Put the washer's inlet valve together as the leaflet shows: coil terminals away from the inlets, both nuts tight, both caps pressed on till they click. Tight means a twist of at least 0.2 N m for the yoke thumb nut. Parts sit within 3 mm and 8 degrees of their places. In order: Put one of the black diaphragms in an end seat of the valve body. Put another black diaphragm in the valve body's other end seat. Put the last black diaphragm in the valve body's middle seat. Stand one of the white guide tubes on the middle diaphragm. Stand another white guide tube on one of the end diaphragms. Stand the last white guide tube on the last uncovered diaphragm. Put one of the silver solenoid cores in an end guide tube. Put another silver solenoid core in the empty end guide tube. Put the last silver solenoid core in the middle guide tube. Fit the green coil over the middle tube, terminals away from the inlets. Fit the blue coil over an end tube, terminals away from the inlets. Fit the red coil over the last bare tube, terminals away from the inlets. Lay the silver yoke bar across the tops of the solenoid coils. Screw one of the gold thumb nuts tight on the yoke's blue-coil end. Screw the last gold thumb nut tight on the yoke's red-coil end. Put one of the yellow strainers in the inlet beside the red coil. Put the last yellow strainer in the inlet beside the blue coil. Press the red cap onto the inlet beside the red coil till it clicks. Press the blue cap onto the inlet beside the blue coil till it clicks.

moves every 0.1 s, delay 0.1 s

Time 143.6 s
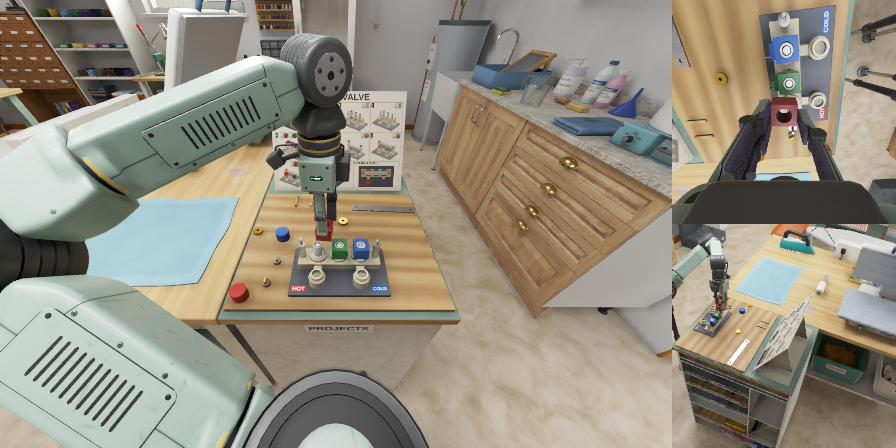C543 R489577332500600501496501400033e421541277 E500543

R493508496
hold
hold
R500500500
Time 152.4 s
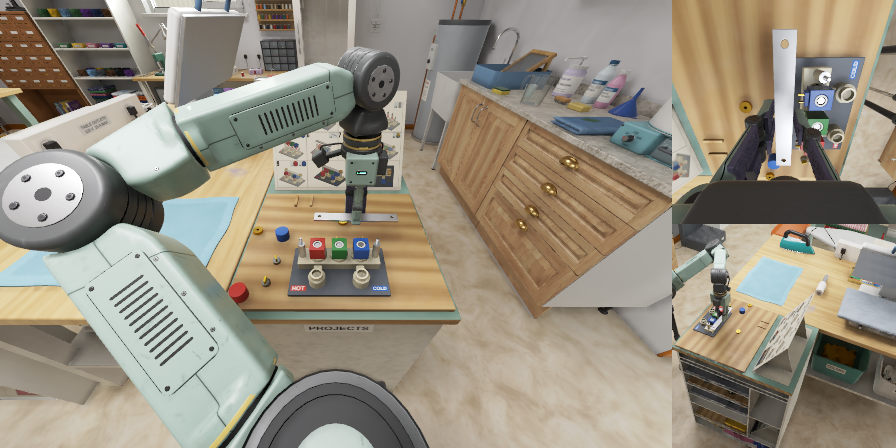C543 R505579341500600501499501400024e429541292 E500543

R483500475499499500500
R489503484499499500500
R494505491
R498503497
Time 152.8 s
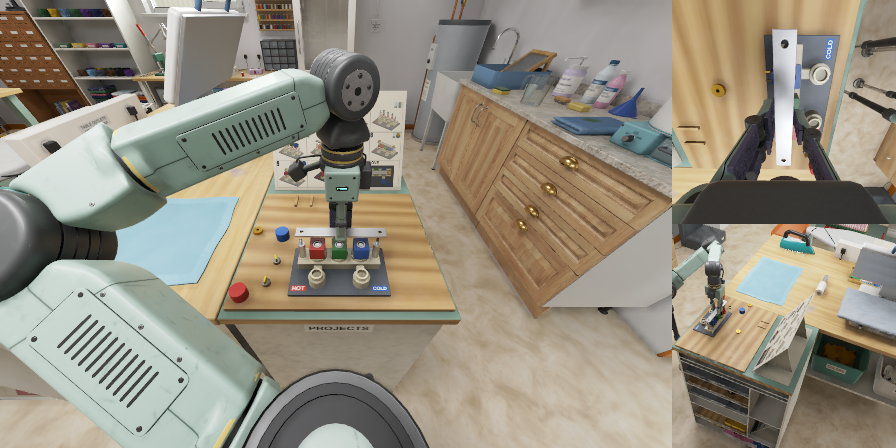C543 R498580331500600501500501400024e424543285 E500543

hold
hold
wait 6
R500500500
R500501500
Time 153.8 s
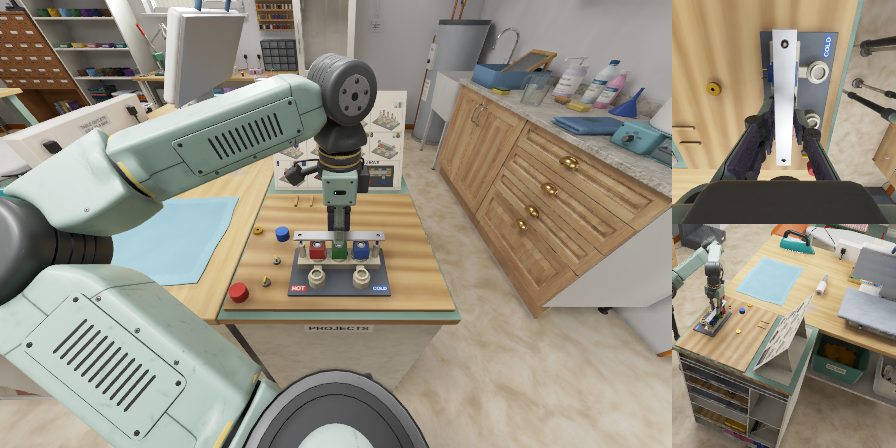C543 R498581331500600500500500400024e424543285 E500543

R500502500
R500502500
R500502500
R500503500
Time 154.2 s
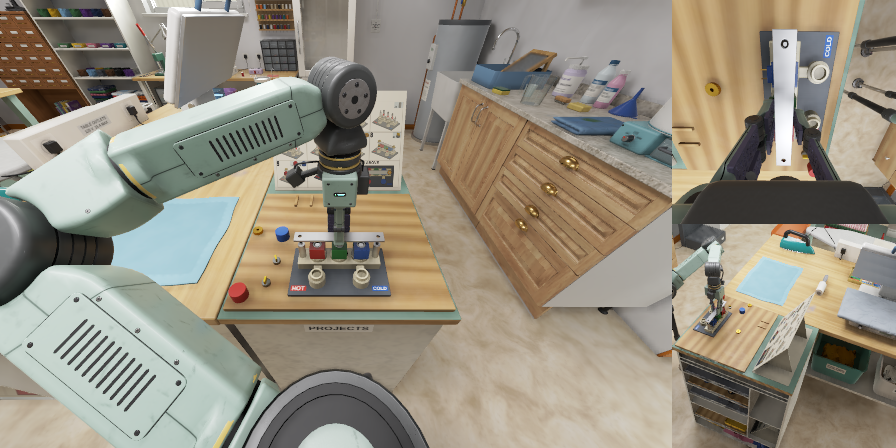C543 R498582331500600500500500400024e424543285 E500543

R500504499
R500503499
R500502500
hold
